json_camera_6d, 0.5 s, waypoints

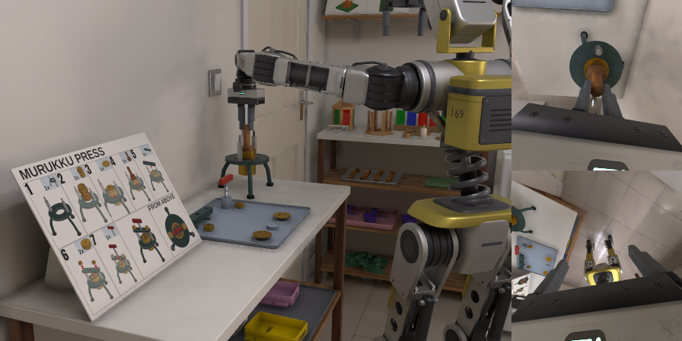R 454 -425 1688, 0 97 23, 96 -7 28, 110. L -30 -142 1760, 0 97 23, -86 -12 50, 21. Base. Camera 486, 0 -97 -23
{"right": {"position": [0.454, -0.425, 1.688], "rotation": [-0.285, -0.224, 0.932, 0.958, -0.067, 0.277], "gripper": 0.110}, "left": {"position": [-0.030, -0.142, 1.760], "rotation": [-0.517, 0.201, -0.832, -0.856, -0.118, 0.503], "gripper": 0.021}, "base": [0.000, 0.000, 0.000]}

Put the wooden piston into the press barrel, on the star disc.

{"right": {"position": [0.454, -0.425, 1.688], "rotation": [-0.285, -0.224, 0.932, 0.958, -0.067, 0.277], "gripper": 0.110}, "left": {"position": [-0.030, -0.087, 1.773], "rotation": [-0.516, 0.202, -0.832, -0.856, -0.118, 0.503], "gripper": 0.000}, "base": [0.000, 0.000, 0.000]}
